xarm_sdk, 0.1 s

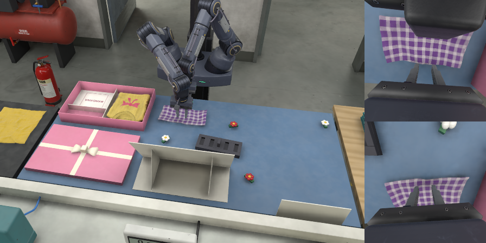R 521 -4 54, -9 0 -100, 1 -100 0, 33. L 413 -7 59, 7 -1 -100, 1 -100 1, 33. Base. Camera 1776 214 1213, -72 -12 -69, -17 98 0
right.set_servo_cartesian([520.7, -4.4, 54.2, -179.8, 5.3, 0.6])
right.set_gripper_position(252)
left.set_servo_cartesian([412.8, -6.5, 59.0, 179.6, -4.0, 0.6])
left.set_gripper_position(254)
base.move(0.0, 0.0, 0.0)

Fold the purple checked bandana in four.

right.set_servo_cartesian([512.4, -4.5, 38.2, -179.7, 7.8, 0.3])
left.set_servo_cartesian([412.7, -5.7, 49.4, 179.6, -7.0, 0.6])
base.move(0.0, -0.2, 0.0)
